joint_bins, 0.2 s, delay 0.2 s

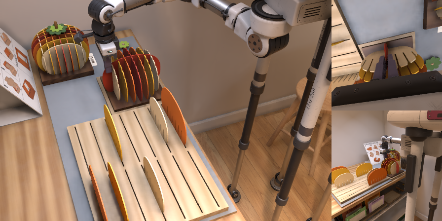R joints 74 95 -85 98 -84 94 -157, 713 -224 144, 0 0 -100, 1 -100 0, 7. Torso joints 681. Base. Camera 926 901 1016, -26 -68 -69, -94 35 1

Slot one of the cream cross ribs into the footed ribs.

128 134 134 127 134 133 129 30 128 128 128 128
